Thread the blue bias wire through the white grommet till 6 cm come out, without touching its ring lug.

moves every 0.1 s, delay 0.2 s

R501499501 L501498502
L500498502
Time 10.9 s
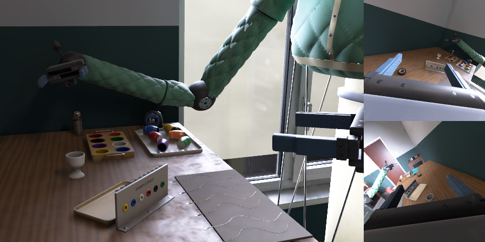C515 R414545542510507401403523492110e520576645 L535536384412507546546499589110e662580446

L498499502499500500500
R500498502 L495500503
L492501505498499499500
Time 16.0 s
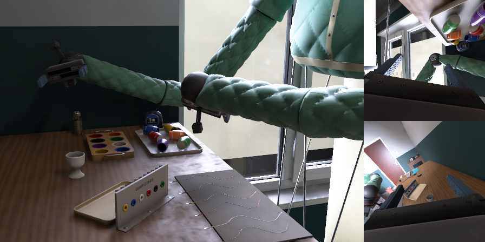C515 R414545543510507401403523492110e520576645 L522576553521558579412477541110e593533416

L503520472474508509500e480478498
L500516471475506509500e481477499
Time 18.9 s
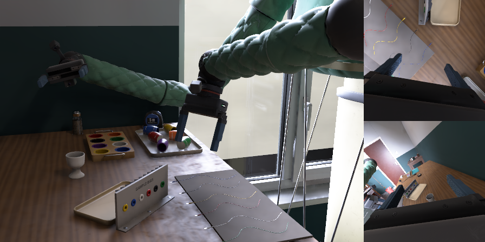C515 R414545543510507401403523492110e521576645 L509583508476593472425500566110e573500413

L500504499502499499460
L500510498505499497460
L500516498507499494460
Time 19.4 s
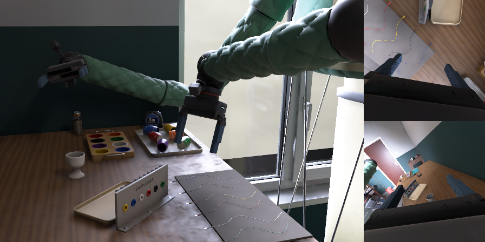C515 R414545543510507401403524492110e521576645 L509586508479595476424500565096e575502412

L500520497510499492460e507509498
L500519498509499493465
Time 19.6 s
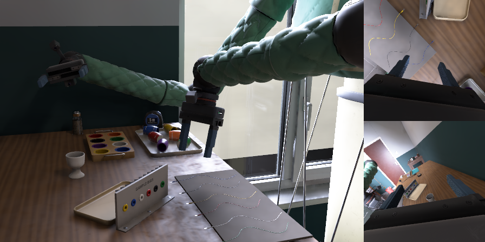C515 R414545543510507401403524492110e520576645 L509591507485597482424500565056e577505411

L500520498509498493500
L500519498508499494500
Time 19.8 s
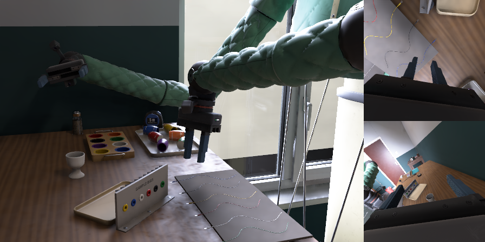C515 R414545543510507401403523492110e520576645 L508595507491599489423500564016e579507411

L500519498507499495500
L500514499
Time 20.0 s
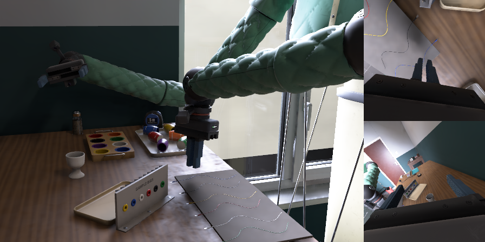C515 R414545543510507401403523492110e520576645 L508599506496600495422500563011e581509411

L501509500501500499500
L501504500
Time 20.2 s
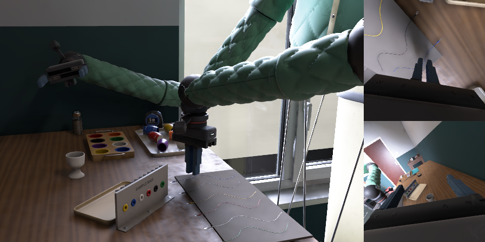C515 R414545543510507401403523492110e520576645 L508603506499600499422500563011e581511411

L501502500
hold
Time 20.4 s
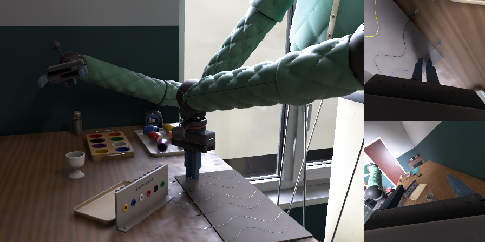C515 R414545543510507401403523492110e520576645 L508605506500600499422500563011e581512411

hold
L501501500500500500497
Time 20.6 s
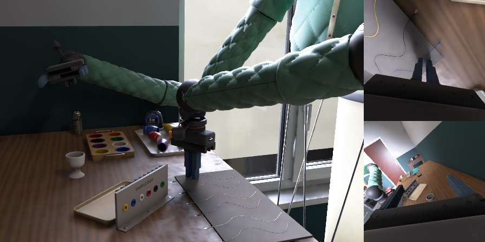C515 R414545543510507401403523492110e520576645 L508605506500600499422500563011e581512411

L501500500
L502496498500501501497
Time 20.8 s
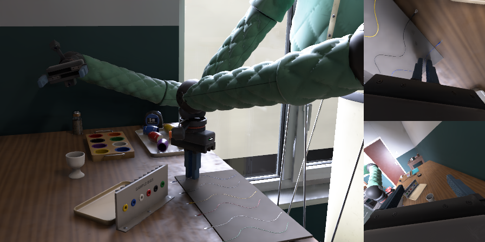C515 R414545543510507401403524492110e520576645 L508605506500600500422500563005e581512411

L503492494499502501500
L505488485498505501500
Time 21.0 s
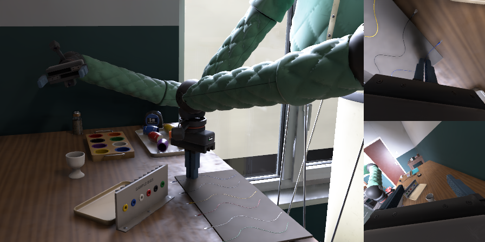C515 R413545543510507401403524492110e520576645 L508604506500600500422500563000e582512411

L508487476497508501500e509483488
L511488466497511502500e516479483
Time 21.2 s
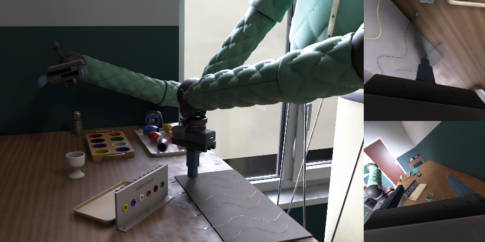C515 R414545543510507401403524492110e520576645 L508602503499600498424500566000e583510409

L513489460496513502500
L512493457495514502500
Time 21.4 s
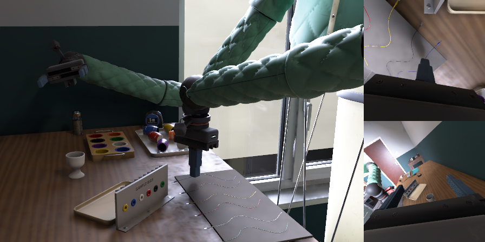C515 R414545543510507401403523492110e520576645 L510600497497600496430501571000e587505405

L508493456495515502500
L502495458495517502500e516481487
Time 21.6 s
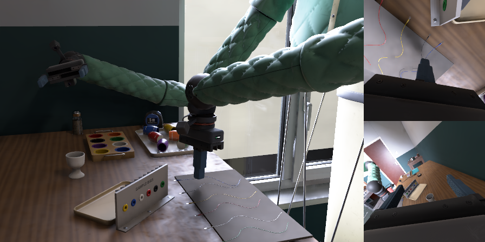C515 R414545543510507401403523492110e520576645 L512599490496600494435502576000e589503403

L496497459494518502500
L491498461494518502500
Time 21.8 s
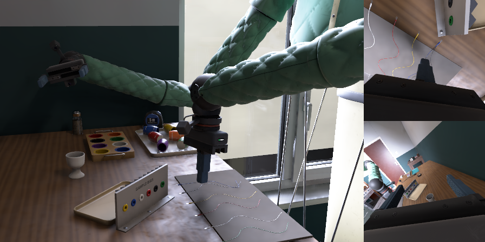C515 R414545543510507401403523492110e520576645 L513598479493599491447504585000e597497397

L490498462494518502500
L487498463494518503500
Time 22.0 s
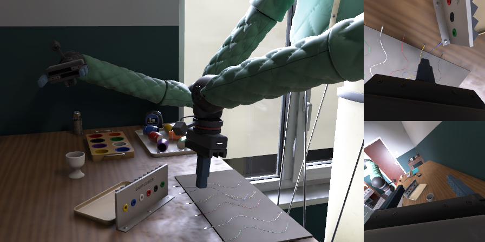C515 R414545542510507401403523492110e520576645 L511598471490599487459507591000e599493396

L484498465494518503500e502489497
L482498468495517503500e498489499
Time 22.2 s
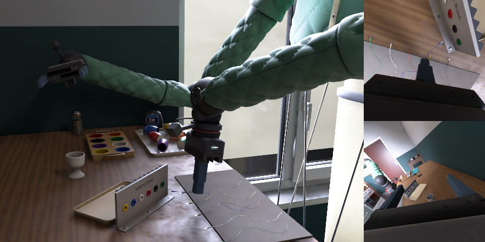C515 R414545542510507401403523492110e520576645 L508597463486598485471511595000e601491394

L480498472495516502500
L484499480496512502500
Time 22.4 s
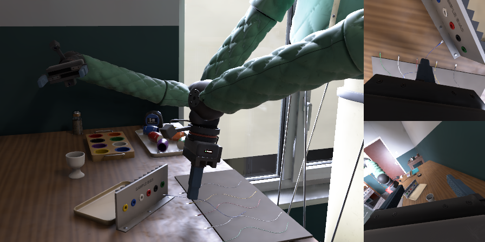C515 R414545542510507401403523492110e520576645 L504597456482597483483514598000e602488393

L488498486497509502500
L493498491498506501500
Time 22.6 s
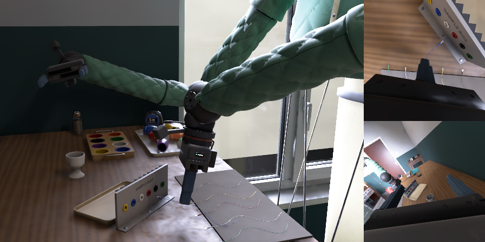C515 R414545542510507401403523492110e521576645 L500597451480596482492517598000e602487393

L496498494499503501500
hold
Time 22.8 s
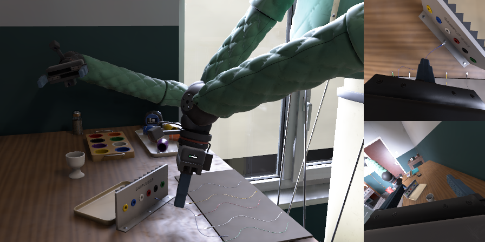C515 R414545542510507401403523492110e521576645 L498597449478596482496518598000e602486393

hold
hold
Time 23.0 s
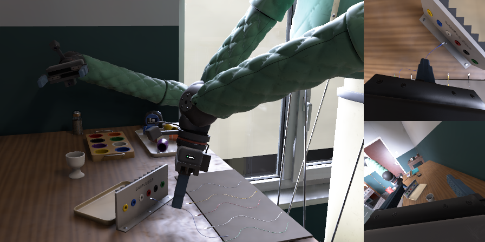C515 R414545542510507401403523492110e521576645 L498597448478596482497518598000e602486393

L500499501500501500500
hold
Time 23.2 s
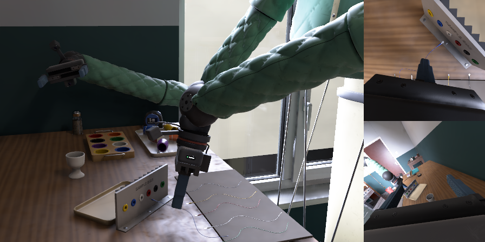C515 R414545542510507401403523492110e521576645 L498597448477596482497518598000e602486393

L500499500500499500500
L499499501500497501500
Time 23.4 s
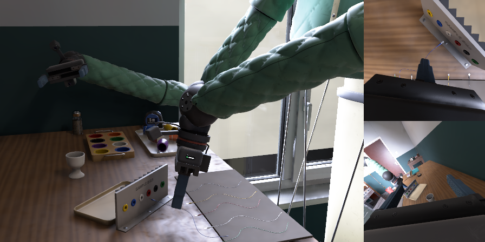C515 R414545542510507401403523492110e521576645 L498597448477596482498518598000e602486393

L497499503500497502500
L496499504500496502500
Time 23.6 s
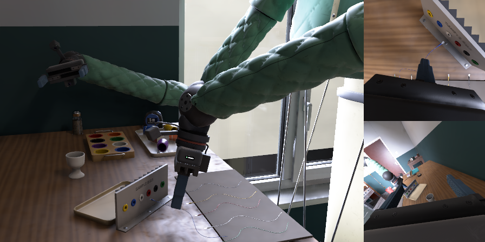C515 R414545542510507401403523492110e521576645 L497597448477596482496518598000e602486393

L495499503500496502500
L497499502
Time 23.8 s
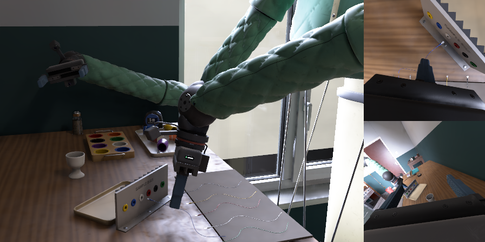C515 R414545542510507401403523492110e521576645 L496597449476595481493518598000e601487393

L499499502
L500499501
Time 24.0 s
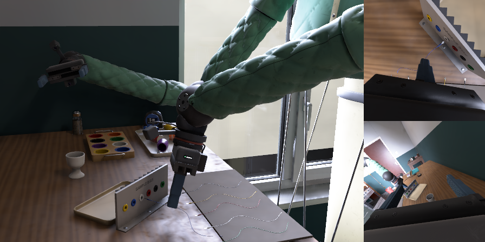C515 R414545542510507401403523492110e521576645 L495598450476595481491518598000e600488394

hold
hold
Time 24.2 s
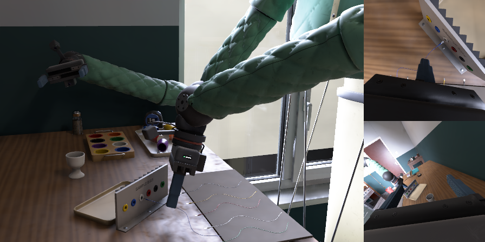C515 R414545542510507401403523492110e521576645 L495598450476595481491518598000e600488394

hold
L500498501
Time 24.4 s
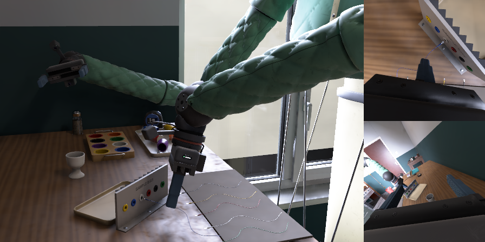C515 R414545542510507401403523492110e521576645 L495598450476595481491518598000e600488394

L499498501
L498498502
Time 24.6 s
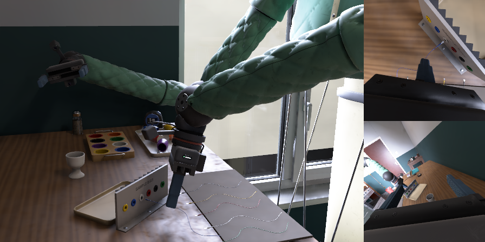C515 R414545542510507401403523492110e521576645 L495598450476595481491518598000e600488394

L498498502
L498499502e490499504
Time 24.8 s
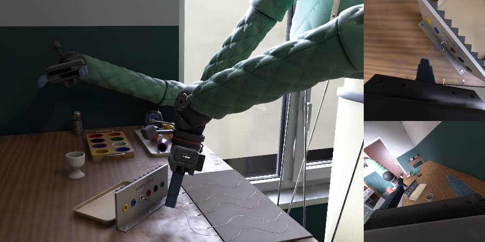C515 R414545542510507401403523492110e521576645 L494597450476595481491518598000e599488394

L498499502e490499504
L498498502e492503504
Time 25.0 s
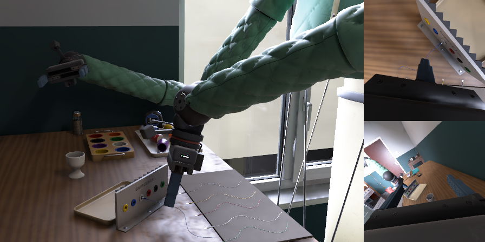C515 R414545542510507401403523492110e521576645 L494597450476595481491518598000e598487395

L498498502e493504504
hold
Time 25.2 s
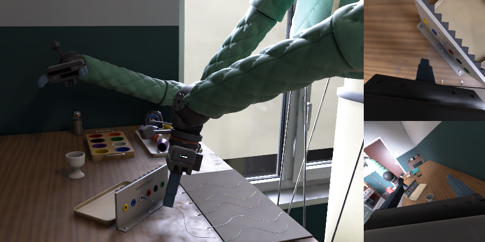C515 R414545542510507401403523492110e520576645 L493597451476595481491518598000e598487395

hold
hold
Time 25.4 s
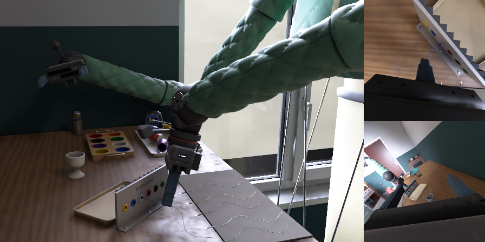C515 R414545542510507401403523492110e521576645 L493597451476595481491518598000e597487395

hold
L500499501
